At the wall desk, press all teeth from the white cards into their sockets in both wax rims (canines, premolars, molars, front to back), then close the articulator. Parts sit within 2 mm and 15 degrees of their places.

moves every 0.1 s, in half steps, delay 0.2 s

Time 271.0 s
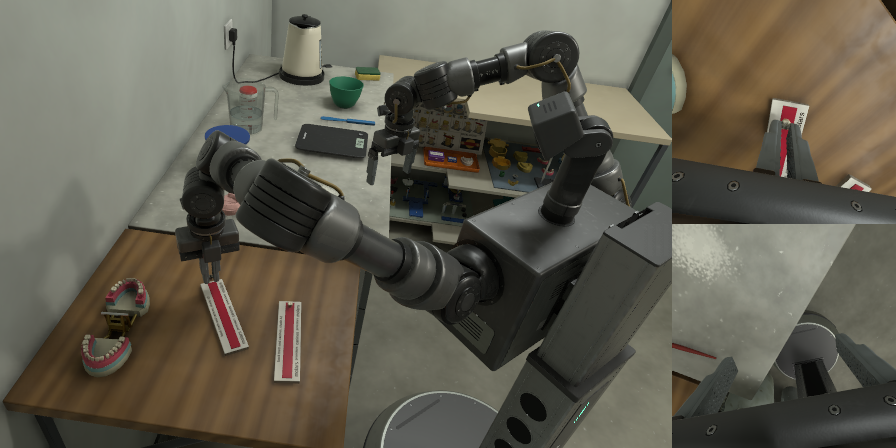C538 R551668514500600500582500557110e620581506 L452682430500600500594500533008e493598384

L405470449500522500500
L400488446500522500500
L409500450498522500500
L424504461498520502500
L445506471498518502500
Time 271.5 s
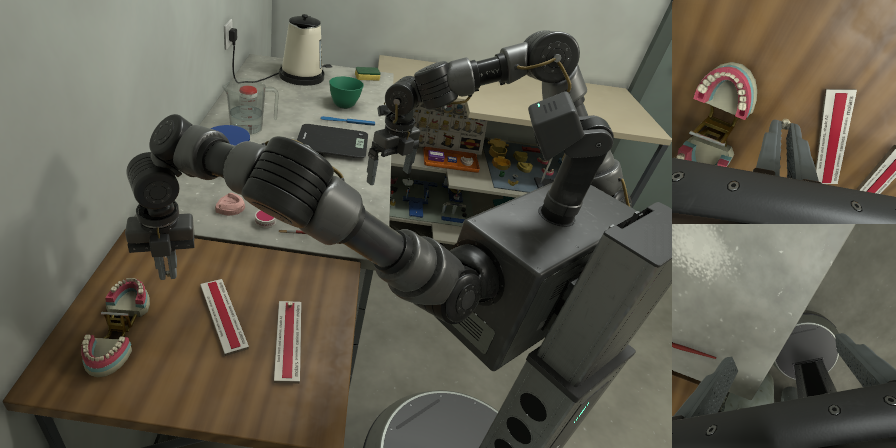C538 R551668514500600500582500557110e620581506 L432676420501600500598499517008e491598394

L463504479500516502500
L479502488
L493500495
hold
hold
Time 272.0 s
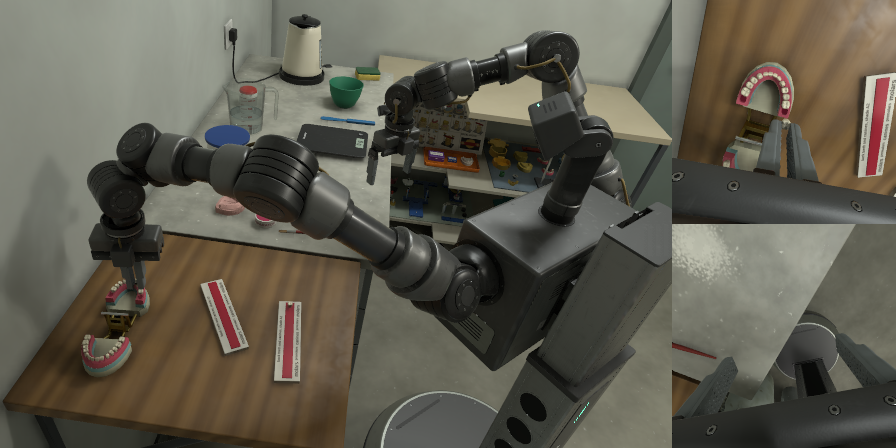C538 R551668514500600500582500557110e620581506 L423677415500600500600500507008e488601399

hold
L500518500
L500534500
L500540500
L498532500
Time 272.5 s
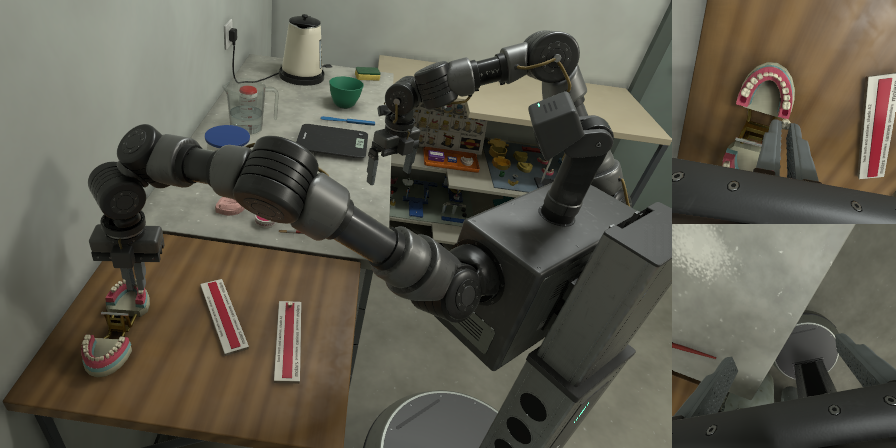C538 R551668514500600500582500557110e620581506 L423681415500600500600500507008e488602398

L500522500
L502514500
L502510500
L500510500
hold
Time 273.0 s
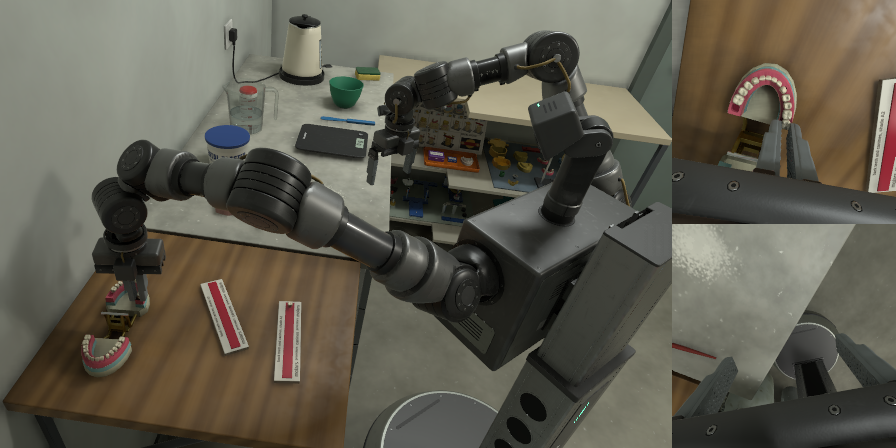C538 R551668514500600500582500557110e620581506 L423685415500600500600500507008e486605396

hold
hold
L500506500500500498510
hold
hold
hold
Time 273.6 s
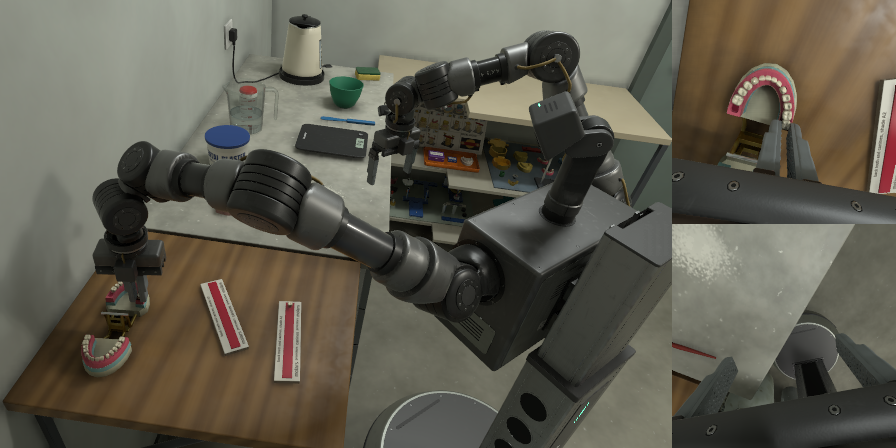C538 R551668514500600500582500557110e620581506 L423686415500600500600500507018e486605396

L502496500
L506486501
L515474501
L536464505500502502500
L560460505
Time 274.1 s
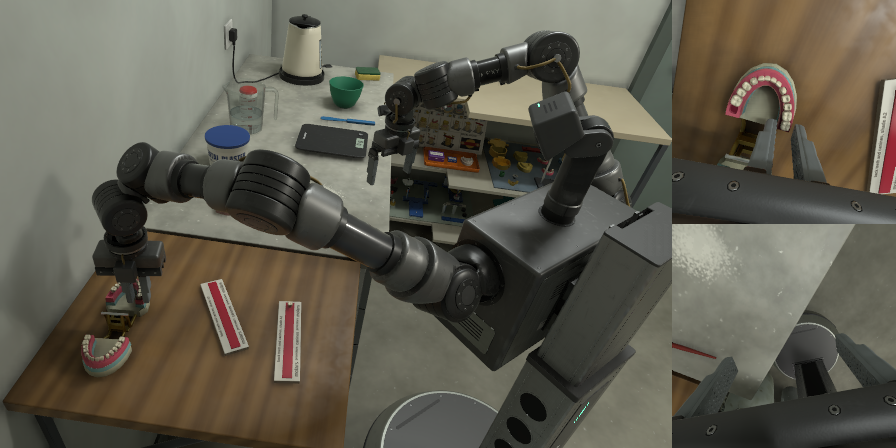C538 R551668514500600500582500557110e620581506 L424685415500600500600500507018e487604396

L585462506500502500500
L604470506e551460434
L614480508
L617486510
L617492510500502498500
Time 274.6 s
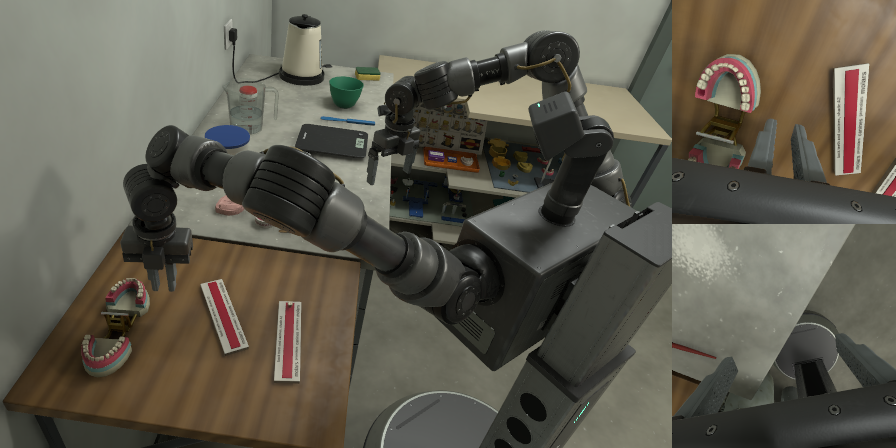C538 R551668514500600500582500557110e620581506 L441677417499600500600501506018e497595382

L619498509
L619502509500502498500
L619506509
L619510509
L614514508500502498500
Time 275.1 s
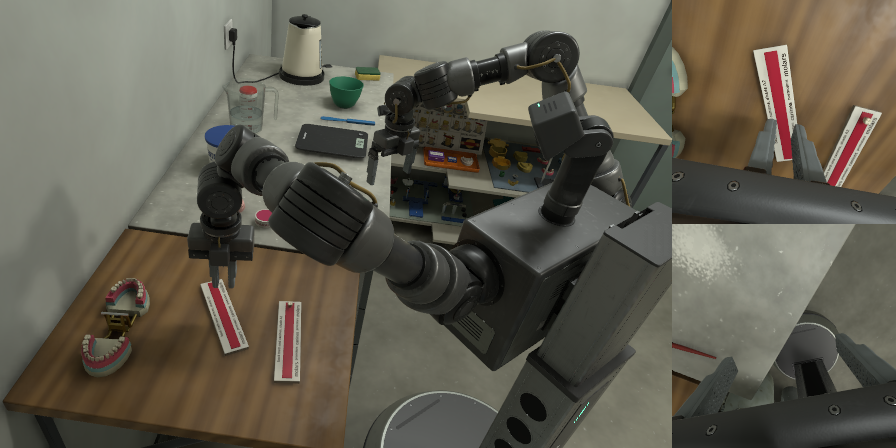C538 R551668514500600500582500557110e620581506 L469676419499600500600501505018e506593367

L600520509
L583524507
L558526504
L536524505
L515516503
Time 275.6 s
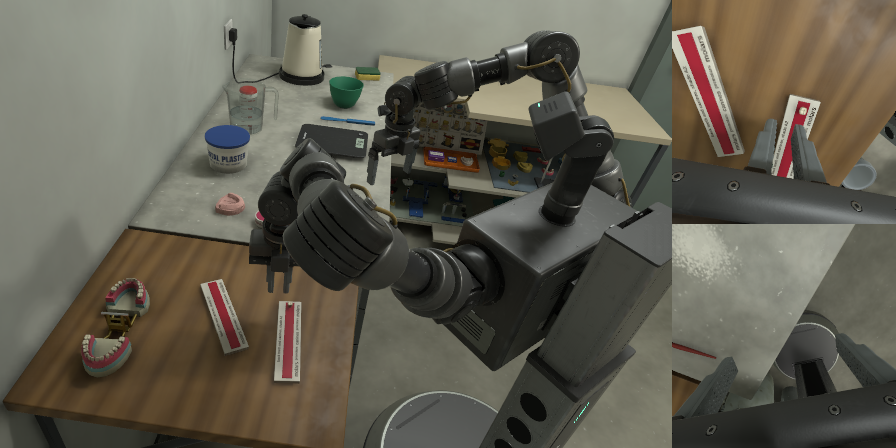C538 R551668514500600500582500557110e620581506 L492680421499600500600501504018e509595361

hold
hold
hold
L502518500500502500500
L500538500
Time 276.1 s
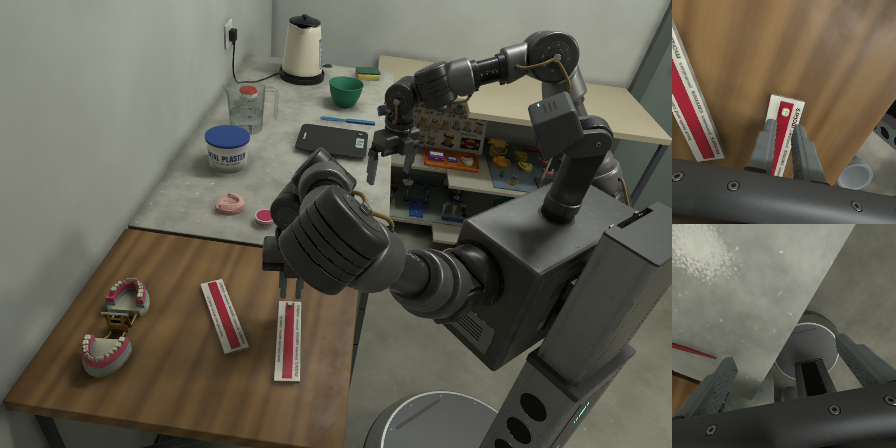C538 R551668514500600500582500557110e620581506 L495683421500600500600500504018e508595361

L500544500
L500534500
L500522502
L502514502
hold
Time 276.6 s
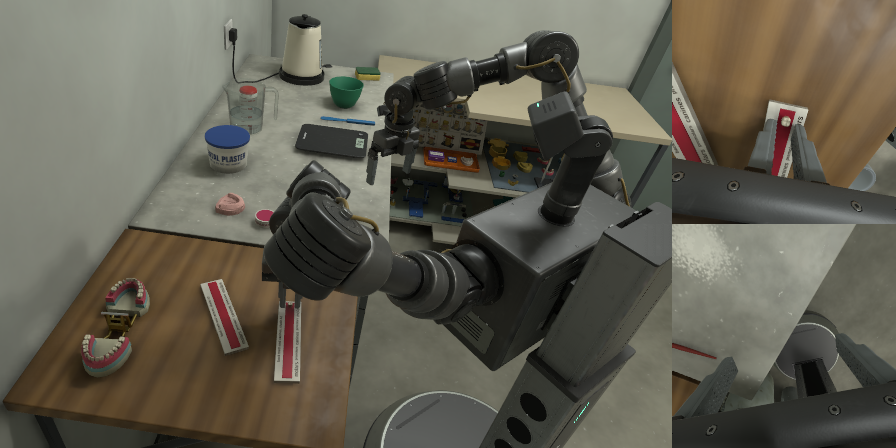C538 R551668514500600500582500557110e620581506 L495691421500600500600500503018e503600363

hold
hold
L500500500500500500494
hold
L500500500500500500494
L500498500500500500496
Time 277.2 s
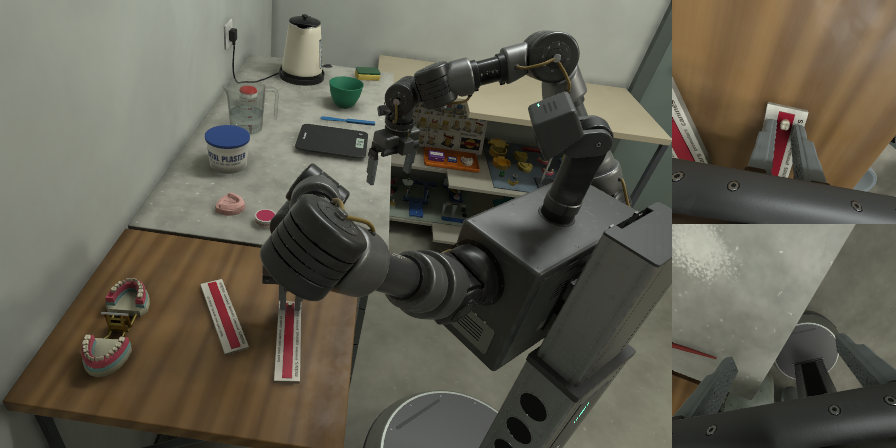C538 R551668514500600500582500557110e620581506 L495692421500600500600500503012e502600363

hold
L500498500500500500496
L500500500500500500497
hold
hold
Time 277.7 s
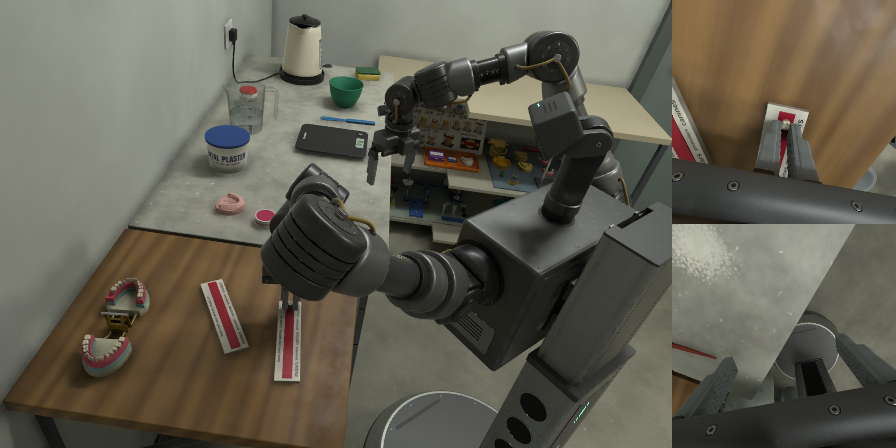C538 R551668514500600500582500557110e620581506 L495692421500600500600500503008e502600363

hold
L502500500500500500497
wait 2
L498486500
L492470500
L473452498500502500500
L452446496500504500500
L421448496500506500500e512478510
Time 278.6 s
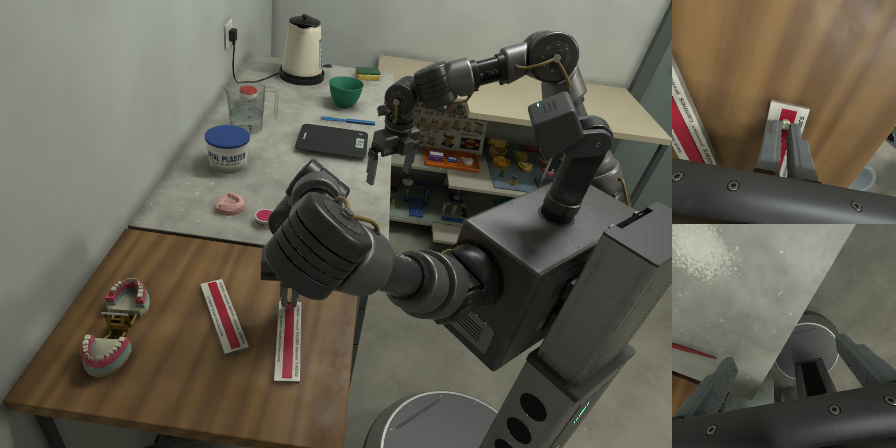C538 R551668514500600500582500557110e620581506 L492685421500600500600500502008e505598362

L399456495e501480524
L386470494500504500500e489484535
L382478493500504500500
L379486491500504502500
L377492492498504502500
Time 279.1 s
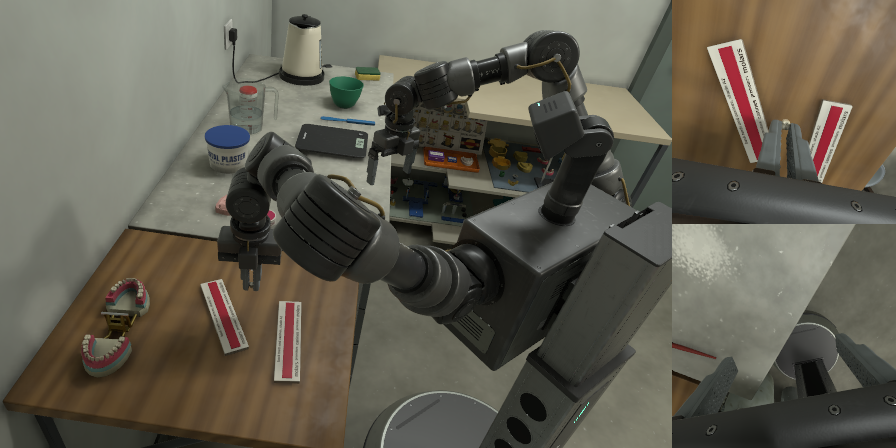C538 R551668514500600500582500557110e620581506 L471677420501600500600499499008e505594368

L377496492498504502500
L378500494500506502500
L378502494
L378504494500504502500
L377504492498504502500
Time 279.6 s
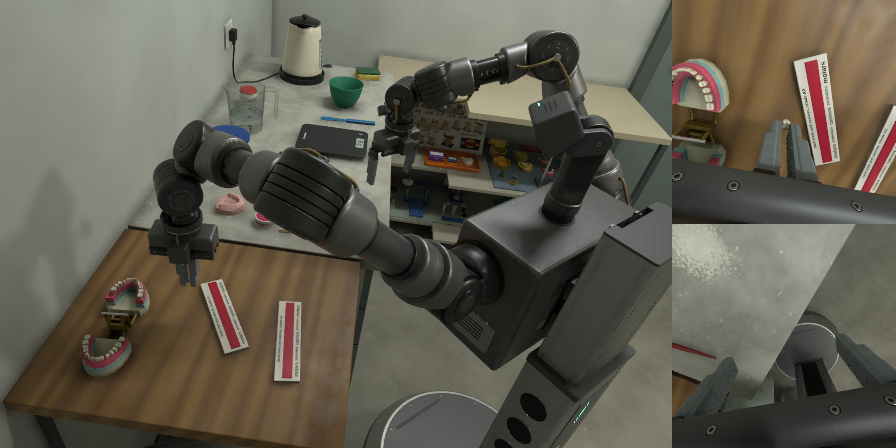C538 R551668514500600500582500557110e620581506 L442676418501600501600499495008e496595384

L382506493498506502500
L394506494
L411506495500504500500
L434504496500504500500
L454502496
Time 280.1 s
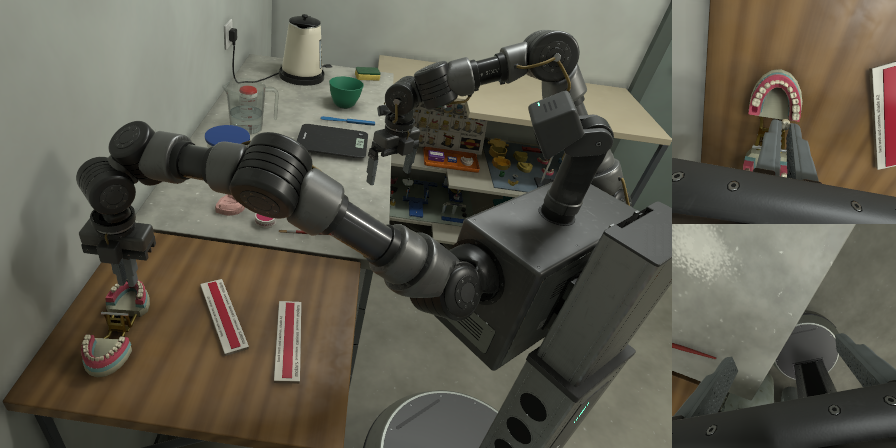C538 R551668514500600500582500557110e620581506 L415676416501600500600499491008e484606409

L477500497498502502500
hold
L500500500
hold
hold
